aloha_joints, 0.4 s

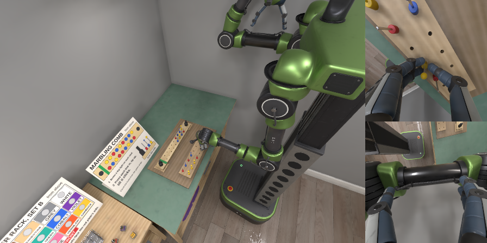R joints 0 78 130 0 112 0, 260 -219 1526, 0 0 -100, 100 0 0, 126, tips 0 -75 146, 12 74 147, -12 74 147. L joints 2 -16 108 27 -61 135, 412 190 844, 0 0 -100, 81 -59 0, 6, tips 0 12 146, 12 -11 147, -12 -12 146. Torso joints 726. Base. Camera 77 759 1898, 42 -50 -76, -83 -55 -9
[0.039, -0.287, 1.881, 0.474, -1.064, 2.350, 0.05, 0.000, 0.012, 0.146, 0.012, -0.011, 0.147, -0.012, -0.012, 0.146, -0.006, 1.367, 2.264, -0.004, 1.954, 0.004, 1.00, 0.000, -0.075, 0.146, 0.012, 0.074, 0.147, -0.012, 0.074, 0.147, 0.726, 0.000, 0.000, 0.000]

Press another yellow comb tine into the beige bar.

[0.040, -0.290, 1.910, 0.469, -1.088, 2.362, 0.00, 0.000, 0.006, 0.144, 0.012, -0.006, 0.145, -0.012, -0.009, 0.145, -0.006, 1.367, 2.264, -0.004, 1.954, 0.004, 1.00, 0.000, -0.075, 0.146, 0.012, 0.074, 0.147, -0.012, 0.074, 0.147, 0.726, 0.000, 0.000, 0.000]
